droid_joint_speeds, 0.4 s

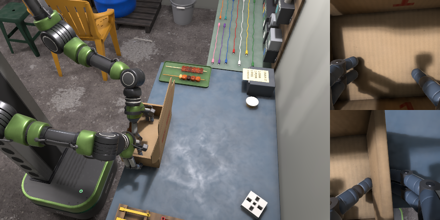R joints -3 9 75 42 -72 78, 567 -125 801, 26 0 -97, 2 -100 0, 21, tips 0 -26 144, 12 12 145, -12 12 145. L joints -16 11 72 39 -70 83, 550 26 801, 23 0 -97, -14 -99 -3, 84, tips 0 51 145, 12 -50 147, -12 -50 147. Torso joints 714. Base. Camera 797 -524 1684, -16 59 -79, 97 22 -4

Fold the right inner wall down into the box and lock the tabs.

[-0.03, 0.02, -0.06, -0.06, 0.05, 0.01, 1.00, 0.000, 0.001, 0.003, 0.000, -0.008, -0.003, 0.000, -0.007, -0.003, 0.00, 0.00, -0.01, 0.00, 0.00, 0.00, 0.35, 0.000, 0.000, 0.000, 0.000, 0.000, 0.000, 0.000, 0.000, 0.000, 0.000, 0.000, 0.000, 0.000]
